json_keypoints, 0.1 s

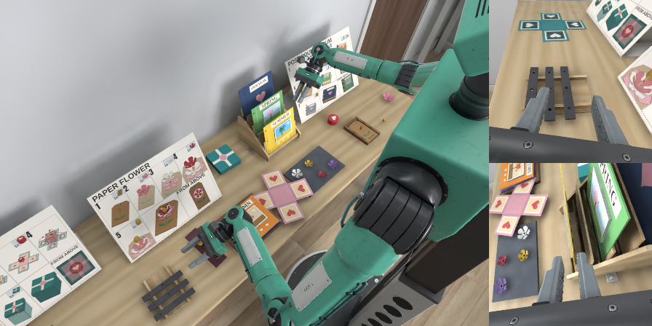R 585 -372 989, 0 72 -70, 96 -18 -19, 17. L 514 408 918, 36 85 -39, 90 -43 -10, 52. Base. Camera 112 671 2068, 34 -48 -81, -80 -60 1
{"right": {"points": [585.6, -458.6, 1072.0, 567.6, -369.0, 992.1, 603.3, -375.8, 985.0]}, "left": {"points": [471.3, 306.5, 965.3, 546.6, 392.8, 914.5, 481.7, 423.5, 921.9]}, "base": [0.0, 0.0, 0.000]}

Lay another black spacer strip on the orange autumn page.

{"right": {"points": [585.6, -458.7, 1072.1, 567.6, -369.1, 992.2, 603.3, -375.9, 985.1]}, "left": {"points": [495.5, 335.9, 971.6, 562.7, 424.3, 913.5, 494.6, 448.0, 915.6]}, "base": [-0.1, -0.1, 0.000]}
